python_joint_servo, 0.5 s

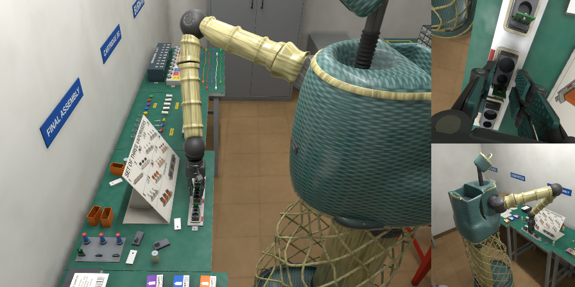R joints 108 40 24 126 -115 -39 7, 499 -254 60, -1 0 -100, 99 -12 -1, 32. Torso joints 813. Base. Camera 536 809 1104, -9 -79 -60, -99 11 0
arm.servo_j([1.883, 0.695, 0.417, 2.201, -2.015, -0.678, 0.124])
arm.gripper.move(0.032)
torso.move(0.813)
base.move(0.000, 0.000, 0.000)

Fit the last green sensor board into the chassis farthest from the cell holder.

arm.servo_j([1.937, 0.686, 0.413, 2.224, -1.960, -0.682, 0.101])
